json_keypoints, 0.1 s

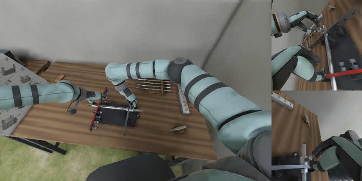R 426 -85 134, 2 1 -100, -85 -53 -2, 15, tips 11 26 103, 18 53 105, 4 54 106. L 478 87 137, 21 -1 -98, -15 99 -4, 26, tips 12 -20 104, 18 -59 105, 3 -59 105. Base. Camera 94 -17 648, 62 -18 -76, -25 -97 2
{"right": {"points": [423.9, -86.0, 253.6, 440.8, -75.7, 133.9, 410.8, -94.3, 133.3], "thumb": [11.0, 26.0, 103.4], "index": [18.2, 53.5, 105.3], "middle": [3.6, 54.4, 105.6]}, "left": {"points": [452.4, 88.0, 253.8, 474.7, 109.5, 135.6, 481.3, 64.2, 137.5], "thumb": [12.3, -20.5, 104.3], "index": [17.8, -59.0, 105.1], "middle": [3.3, -58.9, 105.2]}, "base": [0.0, 0.0, 0.000]}

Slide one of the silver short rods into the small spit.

{"right": {"points": [422.7, -88.6, 240.2, 442.0, -87.9, 120.2, 403.6, -89.5, 120.2], "thumb": [12.2, 23.2, 104.6], "index": [17.3, 54.2, 105.8], "middle": [3.7, 54.8, 105.8]}, "left": {"points": [454.5, 86.3, 253.1, 476.5, 108.1, 134.9, 483.2, 62.6, 136.7], "thumb": [12.4, -21.2, 104.3], "middle": [3.3, -58.7, 105.1]}, "base": [-0.1, 0.0, 0.000]}
